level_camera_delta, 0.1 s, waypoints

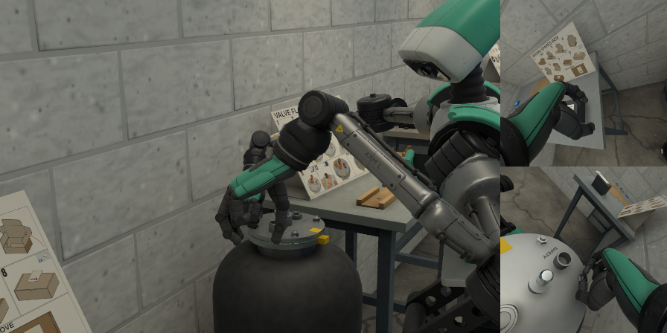R -4 538 1424, 2 100 0, -35 1 -94, 6, tips 17 32 107, 18 61 109, 6 45 62, -10 42 56, -22 41 51. L 1 335 851, 1 100 1, 98 -1 -17, 44, tips 15 -17 125, 24 -76 125, 6 -77 125, -10 -40 66, -22 -39 60. Base. Camera 567, -1 26 97, 100 3 0

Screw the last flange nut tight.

R499497500500434500506t500496500i500505499m500500502r500499501l501499501 L500501501500501500499t500500500r500500500l500500499 B500500500
